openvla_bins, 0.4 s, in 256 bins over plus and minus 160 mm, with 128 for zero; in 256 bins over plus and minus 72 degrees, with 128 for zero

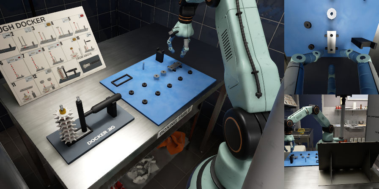R 183 -210 1040, -5 77 64, -27 -62 73, 46, tips 0 -31 147, 27 15 147, -27 16 147. Base. Camera 598, 4 -76 -65

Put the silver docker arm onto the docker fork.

129 138 139 128 129 128 81 128 128 128 128 128 128 128 128 128 128 128 128
